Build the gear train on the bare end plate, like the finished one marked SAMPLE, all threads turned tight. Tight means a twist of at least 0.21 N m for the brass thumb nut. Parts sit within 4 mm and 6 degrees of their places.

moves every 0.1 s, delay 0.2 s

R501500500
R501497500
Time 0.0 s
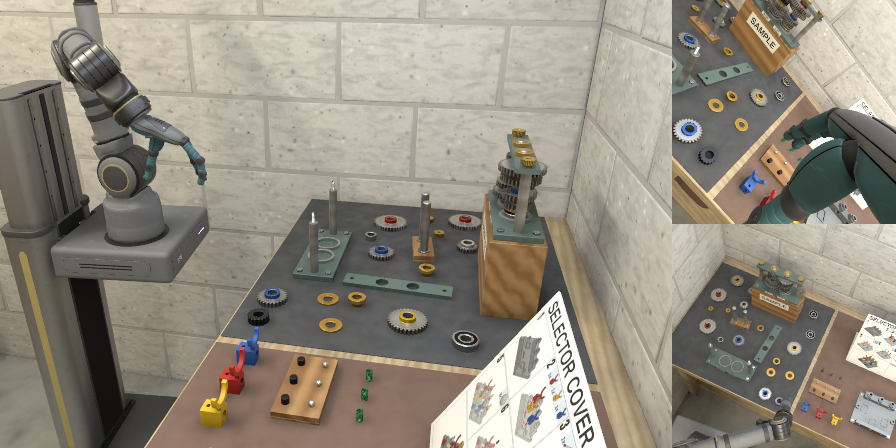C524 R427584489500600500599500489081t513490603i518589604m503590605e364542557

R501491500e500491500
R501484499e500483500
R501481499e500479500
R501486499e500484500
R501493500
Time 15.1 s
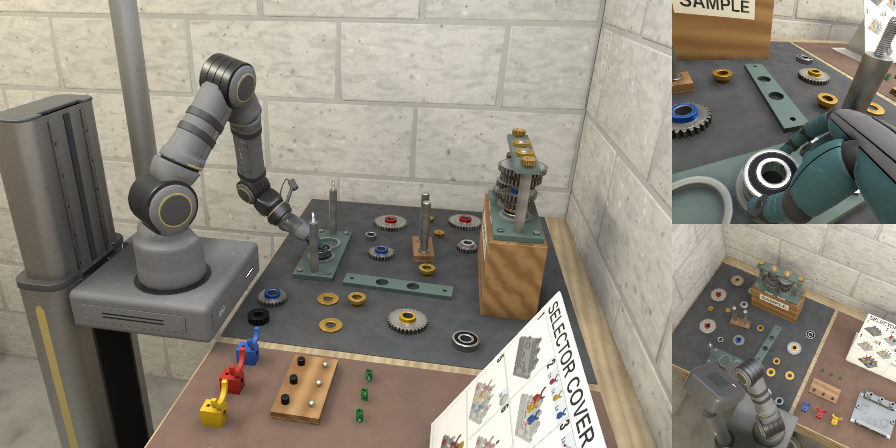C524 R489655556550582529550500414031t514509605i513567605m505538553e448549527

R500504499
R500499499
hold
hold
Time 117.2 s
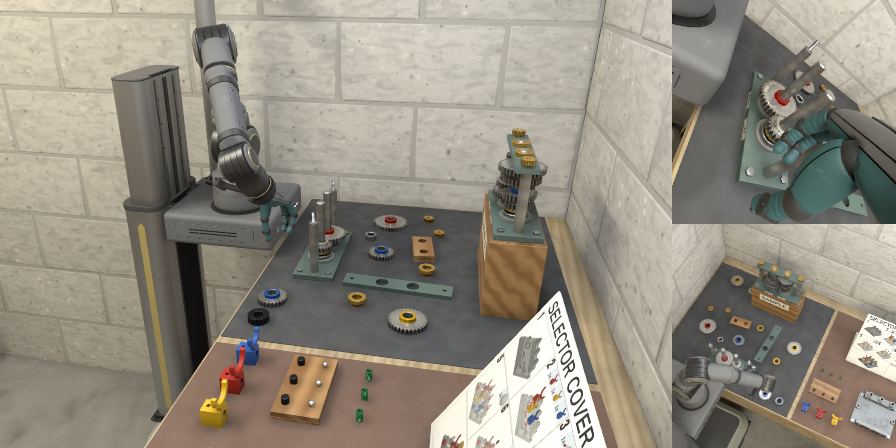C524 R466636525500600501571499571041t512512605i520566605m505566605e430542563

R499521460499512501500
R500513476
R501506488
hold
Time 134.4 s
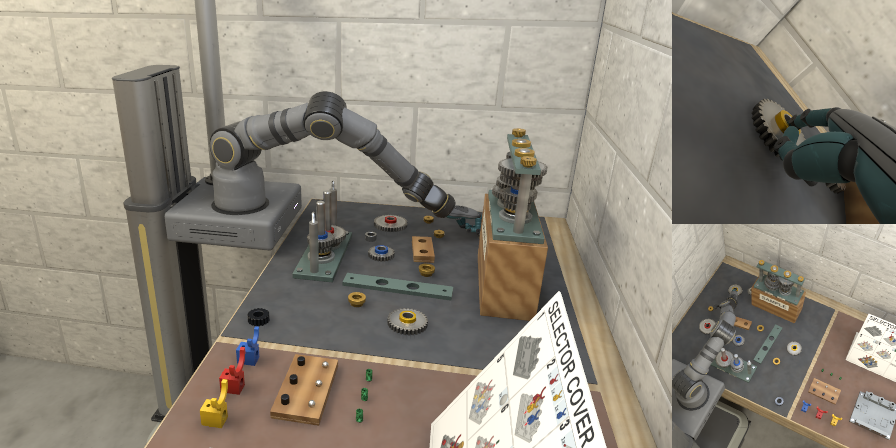C524 R587664590528596500596472500000t527565579i524595601m505534554e492575568

R487490498i499490504
R495481499
R500474500i499493503
R501473500i499495502
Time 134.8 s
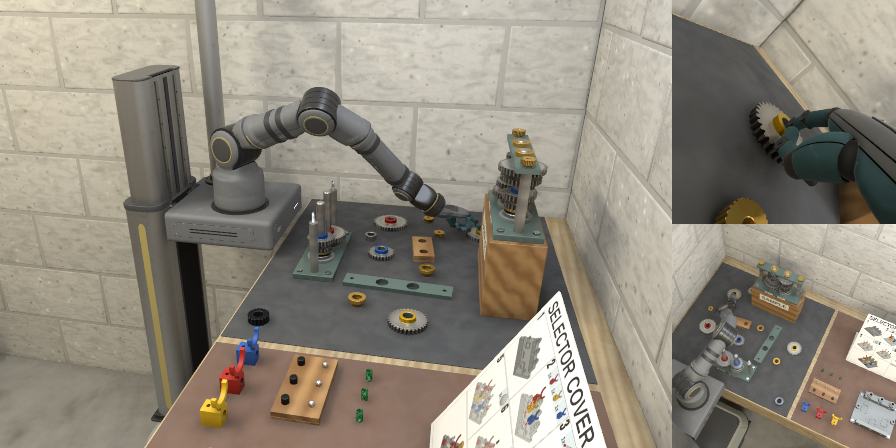C524 R583660589528596500596472501000t527565579i524587604m505534554e489571566

R502480500i500504499
hold
Ri501507497
R500498500
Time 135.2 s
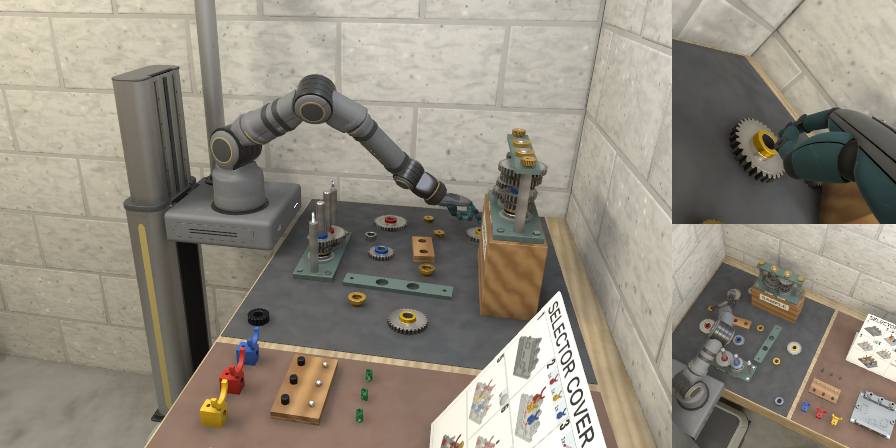C524 R583654590528596500596472501000t527565579i523589604m505534554e487566569

hold
hold
R500495499
R500492499
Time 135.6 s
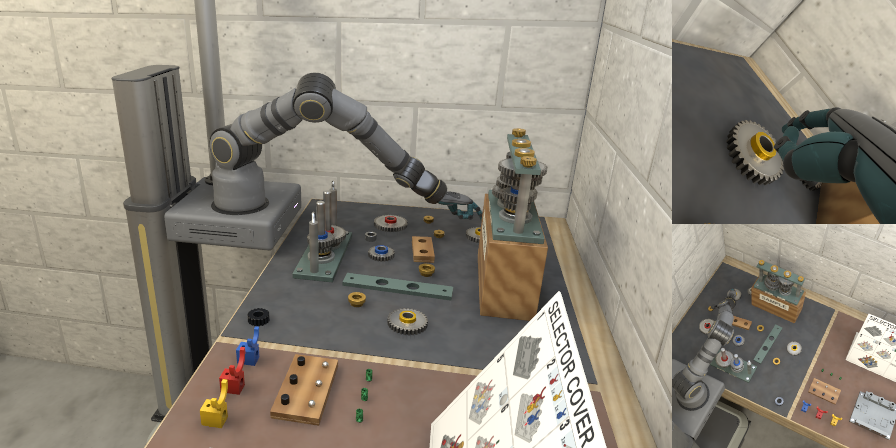C524 R583654590528596500596472501000t527565579i524592602m505534554e487566569

R500492499
hold
hold
hold
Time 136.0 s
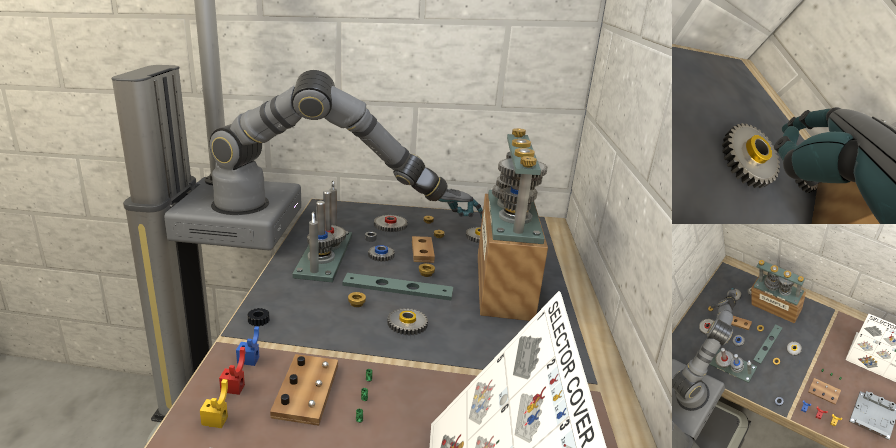C524 R583652589528596500596472501000t527565579i524592602m505534554e486564570

hold
Rt500495507m500499503
Rt498475521i498499501m500498518
Rt492450527i497498502m500522544
Rt489438520i496497502m501550547
Rt487444506
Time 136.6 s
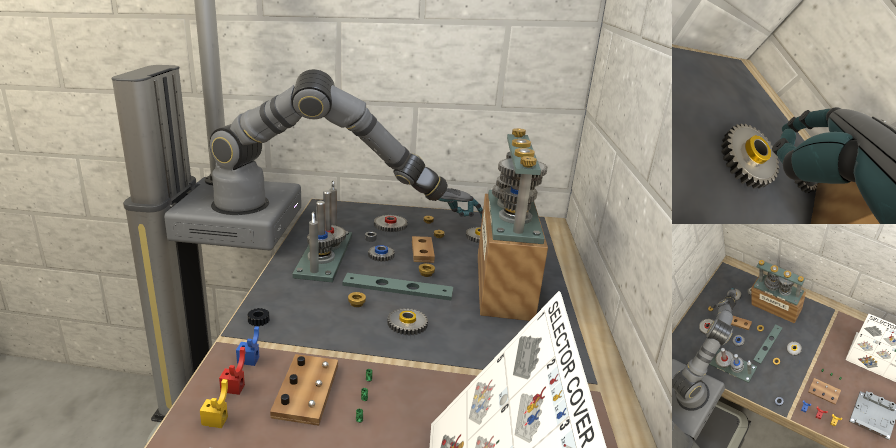C524 R583652589528596500596472501003t526546597i523592603m504532572e486564570

Rt491464498m501537511
Rt495482496m500520500
Rm500510500
hold
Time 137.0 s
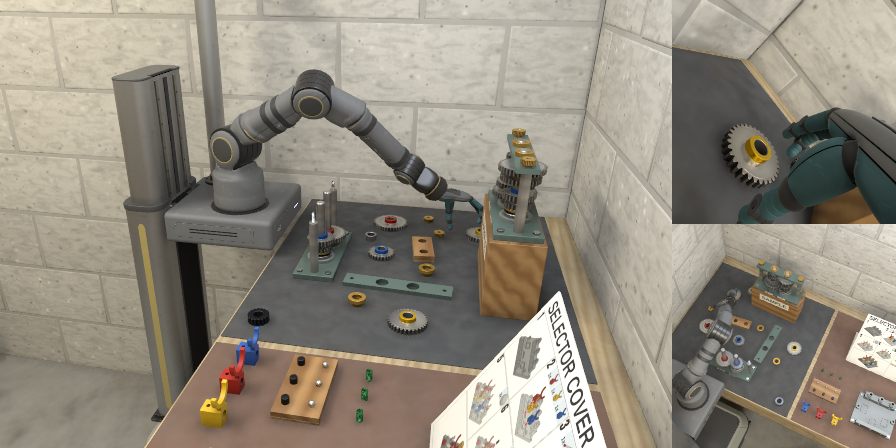C524 R583652589528596500596472501081t513492604i520589604m505584606e486564570

R500499499500499502500m500502500
R502495499500497504500
R506492499500495508500t500509501i500491501m500495500
R513489498500493510500t500515501i500485501m500490500
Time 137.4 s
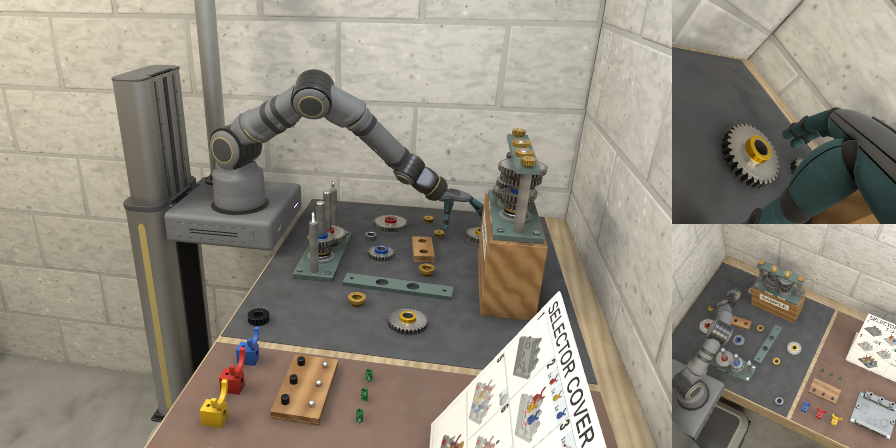C524 R583652589527596500596473501081t513490603i520589604m505589605e486564571

R521484498500491512500t500515501i500485501m500488500
R527481499499489512500t500513500i500487500m500488500
R528481500498489513500t500506500i500494500m500488500
R523486499497490512500t500506500i500495500m500490500
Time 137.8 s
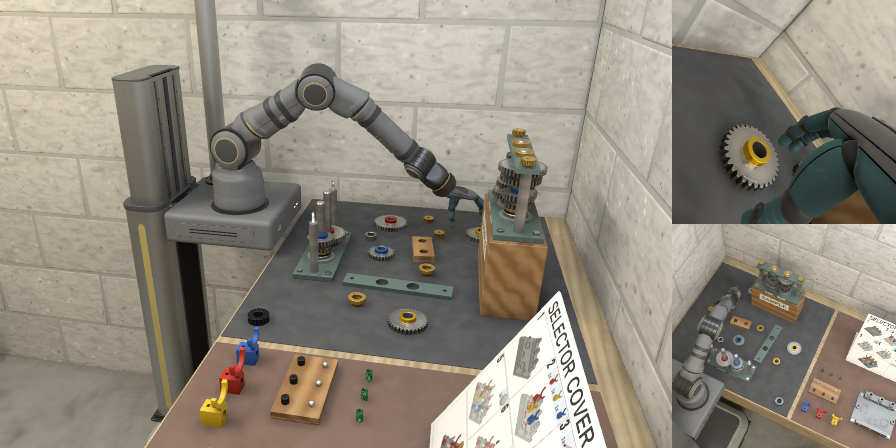C524 R587649589515599502598485509061t513504605i520575605m505579605e491563588

R517492498497492511500m500495500
Rm500500499
Rt500511499i500495500m500497499
Rt500501500i500499500m500499500
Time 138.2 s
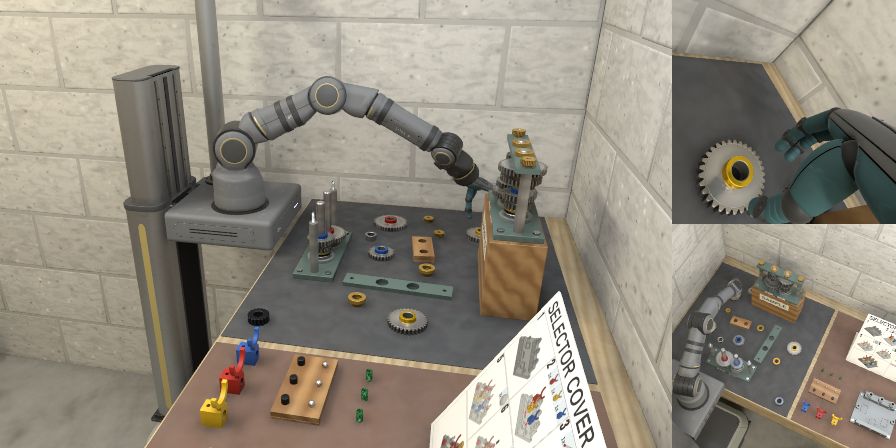C524 R595644589501600500598499521046t513510605i520568605m505569605e496573594

hold
hold
R501511503
R503521507
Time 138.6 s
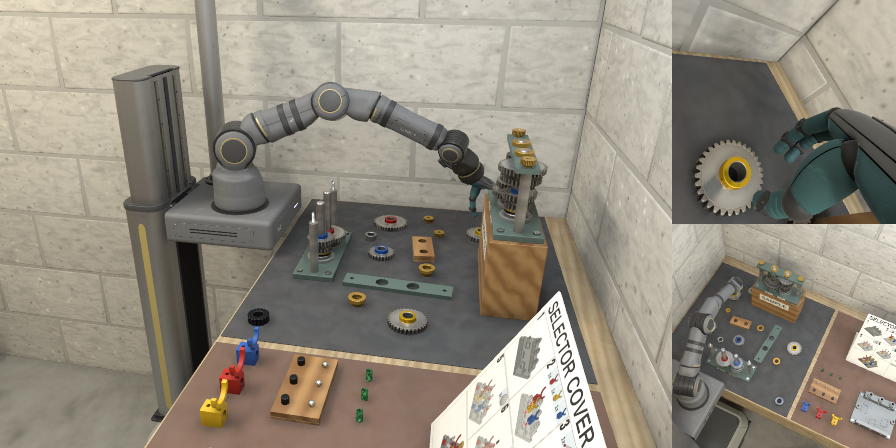C524 R595644589500600500598500521042t513513604i520567605m505568605e496574594

R503530510
R503532509
R502528506
R501522504
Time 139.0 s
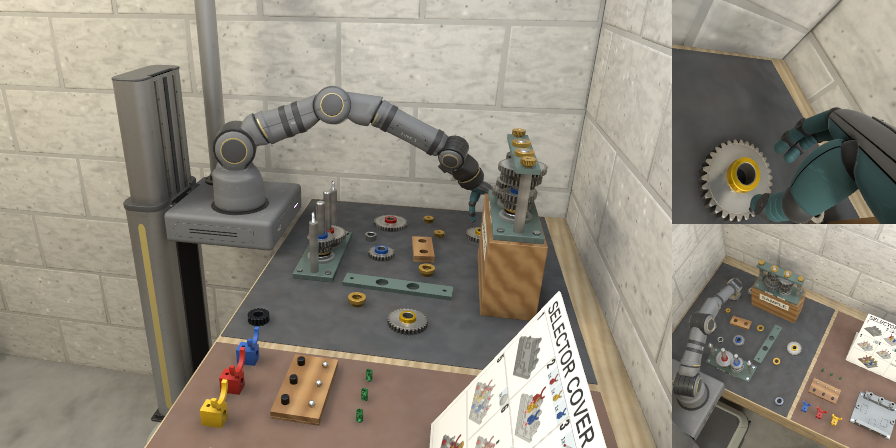C524 R596653591500600500598500521044t513512604i520567605m505568605e498578594

R500513502
R500506501
hold
Rt500502500i500497500m500497500
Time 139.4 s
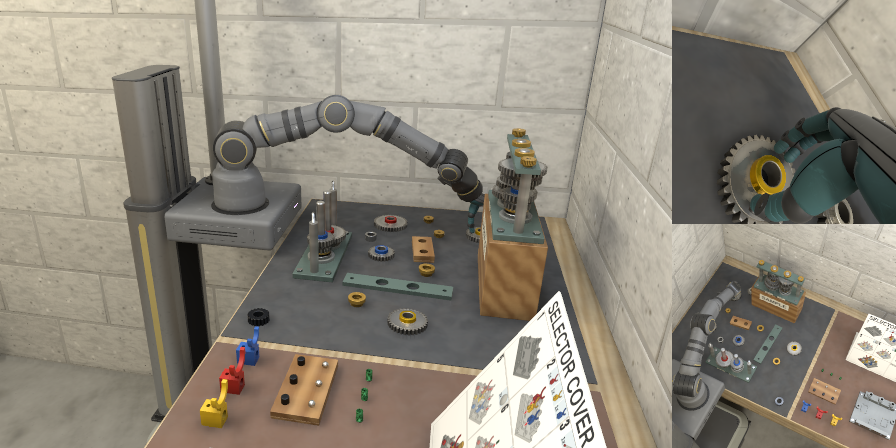C524 R596658592500600500598500521044t513512604i520567605m505568605e499581594

Rt500505500i500495500m500495500
hold
Ri500495500m500495500
Rt500505500i500495500m500495500
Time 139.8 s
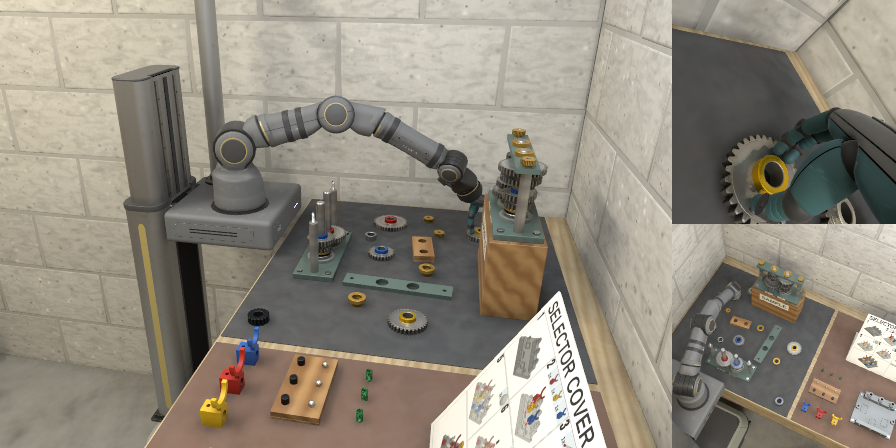C524 R596658592500600500598500521038t513513605i520563605m505564605e499582594

Ri500495500m500495500
Rt500505500i500495500m500495500
Rt500505500i500501500m500495500
Rt500505500i500501500m500501500
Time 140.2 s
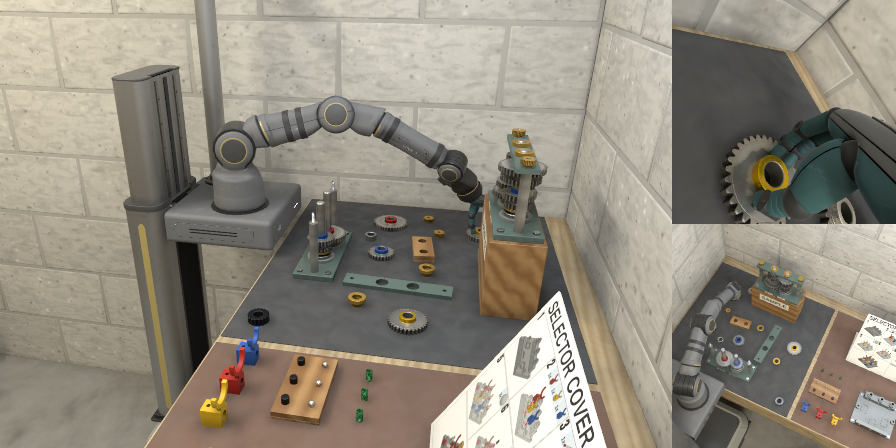C524 R596658592500600500598500521031t513516605i520559606m505559605e499582594

Rt500508499i500495499m500497499
Rt502521494i499487497m500490496
Rt503533487i498481494m500482493
Rt504536485i497481494m499481492
Rt504536484i497480493m499481492
hold
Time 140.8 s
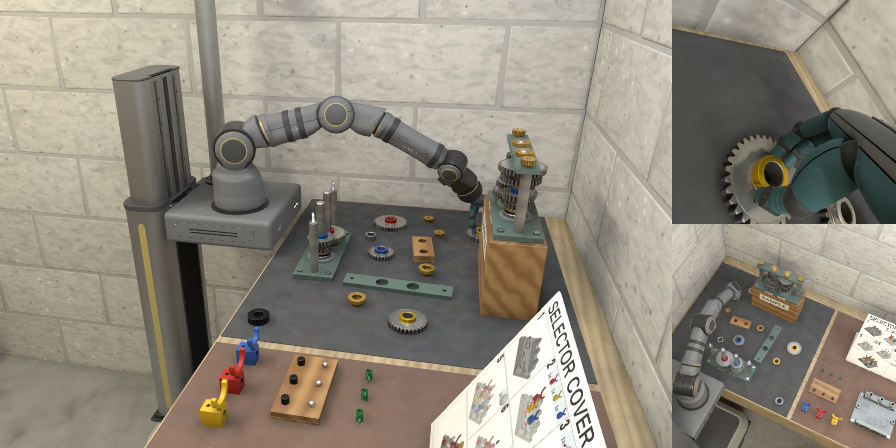C524 R596658592500600500598500521026t513519604i521558605m505558605e499582594

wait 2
R498490500500499500500
R494479501499496500500
R483464506500492500500
R470455510500488500500
R458452515500486500500
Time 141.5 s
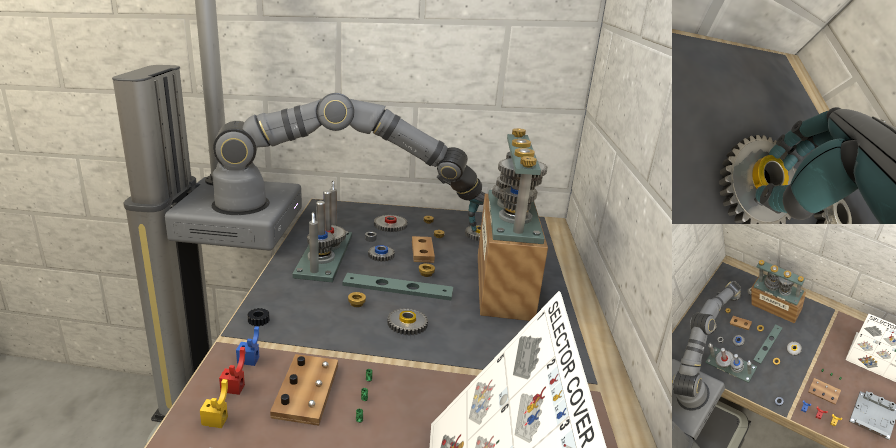C524 R593652593500600500596500526026t513519604i521558605m505558605e498577594

R451454518500484500500e464443500
R447456520500484500500
R445459521500483500500
R444461520500483500500
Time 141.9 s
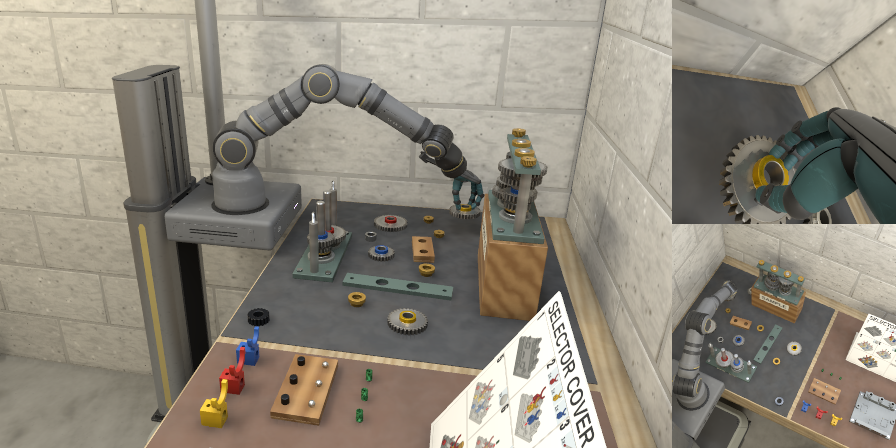C524 R580639599501600499591500541026t513519604i521558605m505558605e487558594

R444463520500483501500
R443464520500483501500
R443465521500484501500
R444465521500484501500
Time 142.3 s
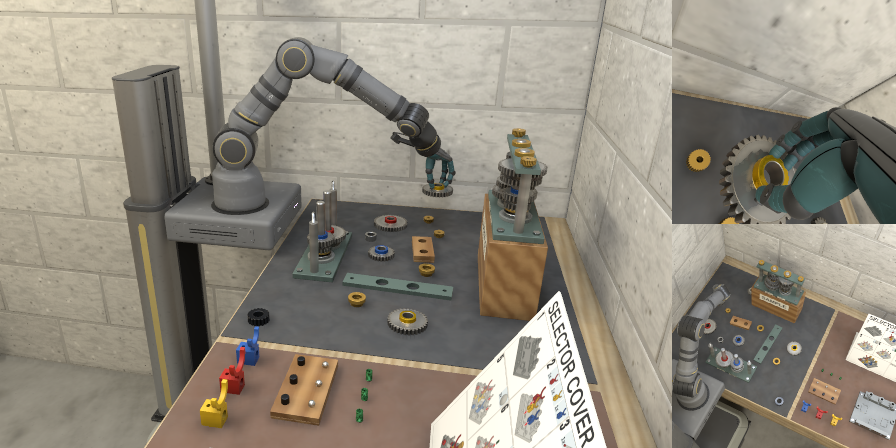C524 R562627605501600499582500557026t513519604i521558605m505558605e472545593

R446467520500484501500
R454471516500486501500
R464477512501489501500
R478485507
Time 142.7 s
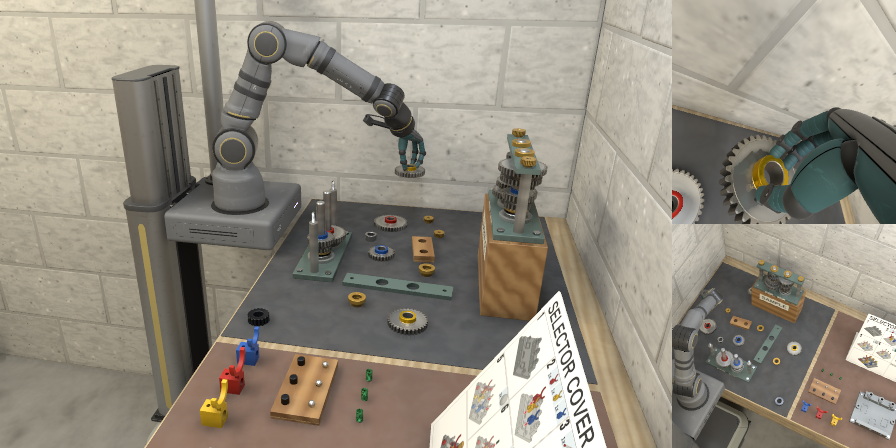C524 R543616613501600499570500572026t513519604i521558605m505558605e456538593

R489492503
R496496501500499500500
R499498500
hold
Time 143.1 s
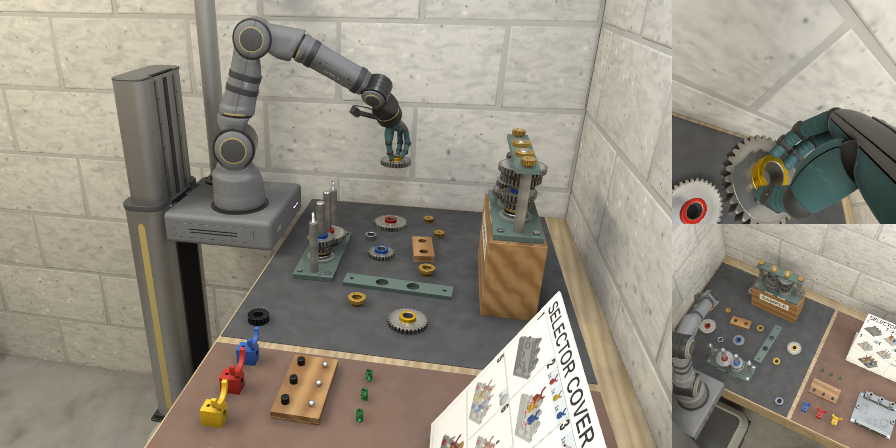C524 R539614614500600500567500574026t513519604i521558605m505558605e451536593

hold
B498497500
B493490500
B485480500
B477469500
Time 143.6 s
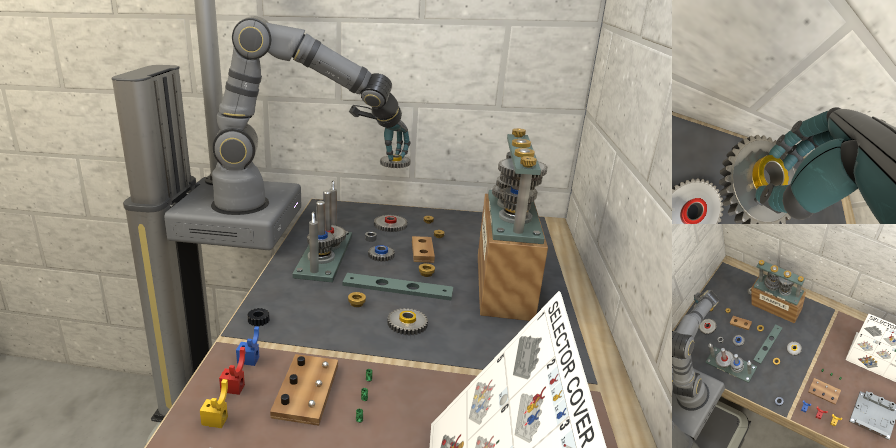C524 R538614614500600499567500574026t513519604i521558605m505558605e450536592

B470460500
B466454500
B463450500
B462449500
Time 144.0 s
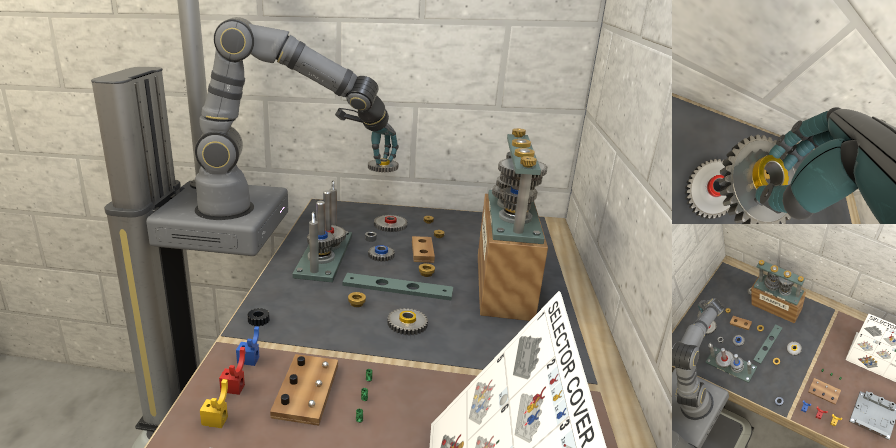C524 R523614600500600500567500574026t513519604i521558605m505558605e435536579

B463450500
B466453500
B470459500
B476468500
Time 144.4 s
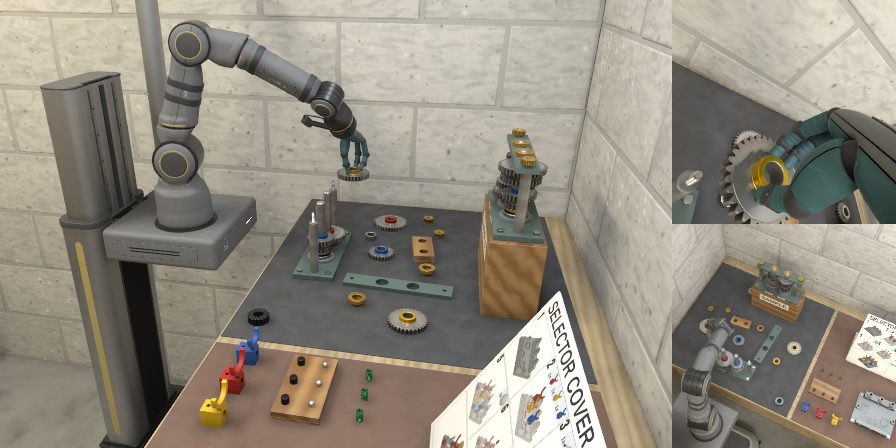C524 R503613582500600500567500574026t513519604i521558605m505558605e415536561

Ri496479493 B483478500
B491488500
hold
hold
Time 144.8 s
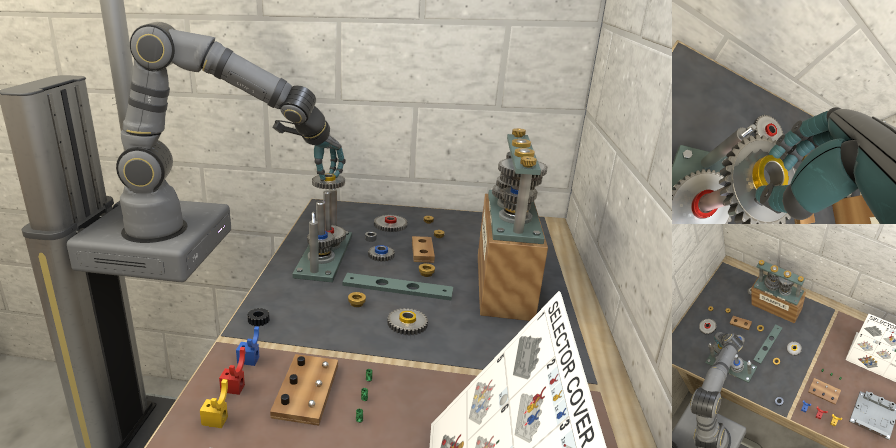C524 R493613574501600500567500574026t513519604i520558605m505558605e406536552

hold
hold
R499499499
R500504499
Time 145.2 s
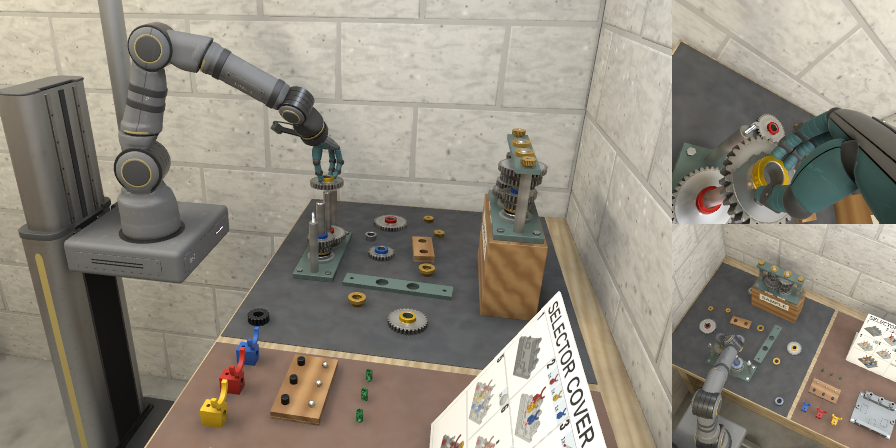C524 R493614574500600500567500574026t513519604i519558606m504558605e406536552

R501509500
R501511500
R501510500
R500509499
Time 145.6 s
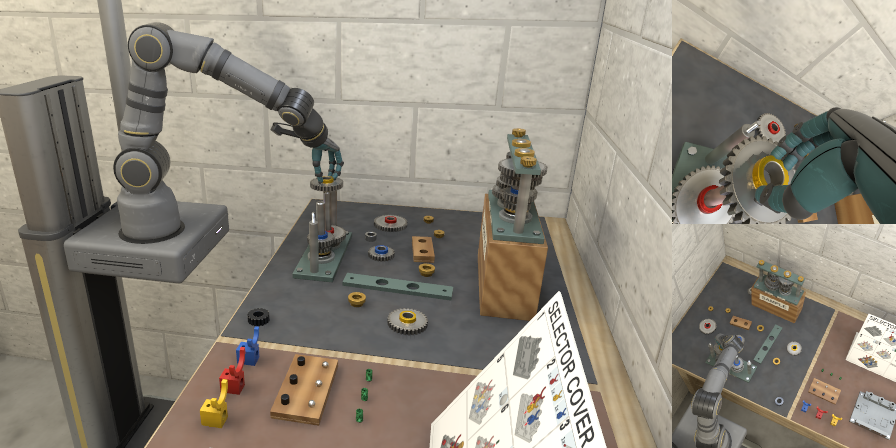C524 R493616574500600500567500574026t513519604i519558606m504558605e407536552

R500508499
R500510499
R500513499
R500521499
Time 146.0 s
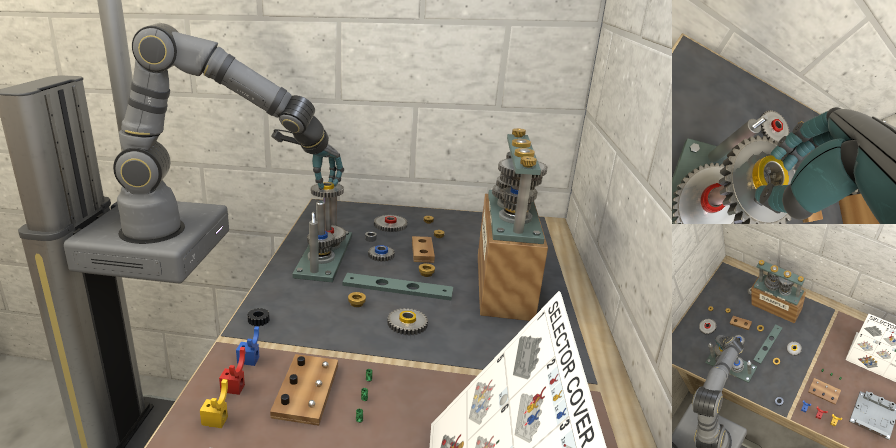C524 R494620574500600500567500574026t513519604i519558606m504558605e409537552

R500529499
R500535499
R500538499t502535484
R499534499
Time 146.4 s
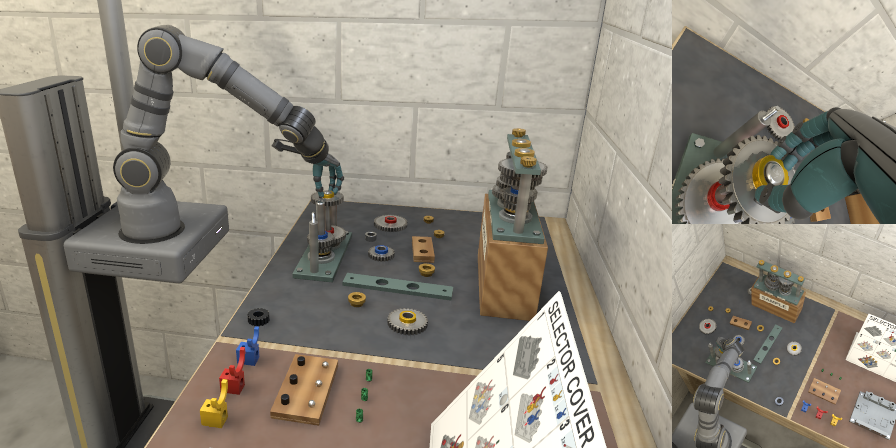C524 R494627574500600500567500574026t513519604i519558606m504558605e413538552

R499528499
R499517499
hold
hold
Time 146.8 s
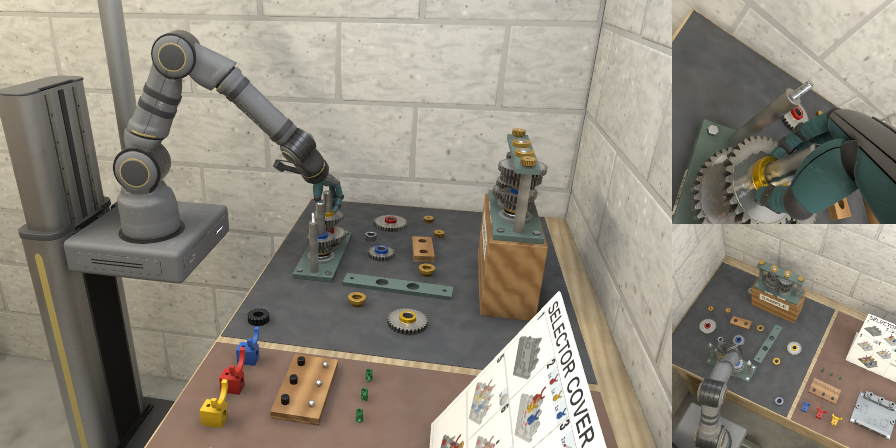C524 R494638574500600500567500574026t512519604i519558606m504558605e419541551

R500499499
hold
hold
R500499499t502519495i499489497m500490496
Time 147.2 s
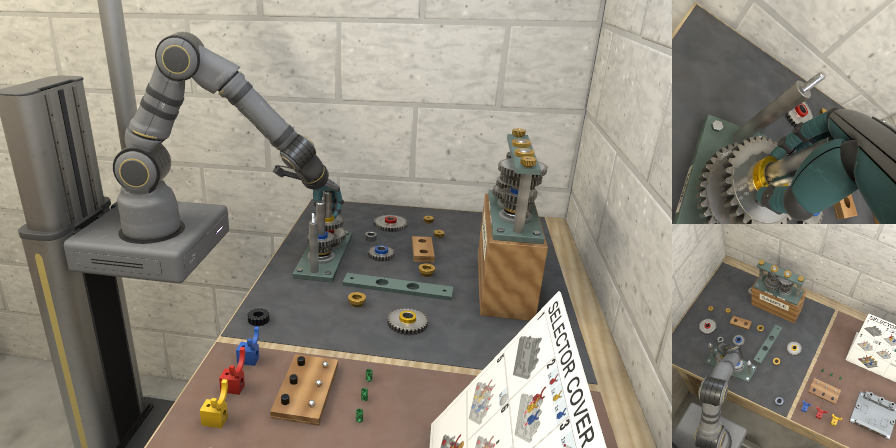C524 R494640574500600500567500574026t512519604i519558606m504558605e419541551

Rt501500500i500500501m500499500
Rt500499500i500501500m500501500
Rt500499500i500502500m500502500
Rt499498499i500502499m500502499
